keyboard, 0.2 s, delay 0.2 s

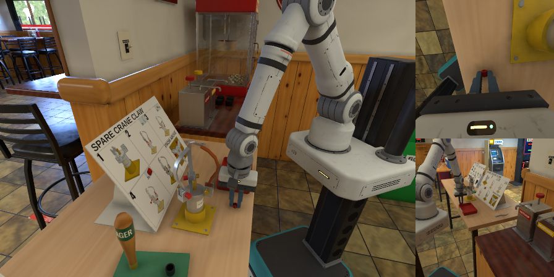R 96 508 528, 0 100 0, -97 0 24, 13. Base. Camera 1423, 1 46 89, 100 -1 0

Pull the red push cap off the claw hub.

> z13
